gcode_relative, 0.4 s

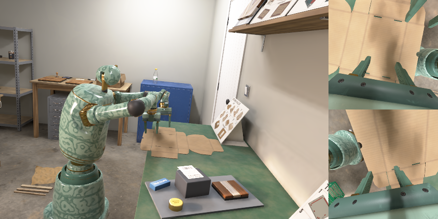R 475 -87 83, 7 -2 -100, 100 0 7, 60. L 552 52 88, 9 -38 -92, -100 1 -10, 69. Base. Camera 517 -1663 632, 2 97 -24, 100 1 10

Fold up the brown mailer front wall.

T1 G91 G1 X-33.6 Y23.5 Z-59.2
T2 G91 G1 X28.6 Y-32.0 Z-59.2 A0.2 B-0.1 C-0.1 S0.0
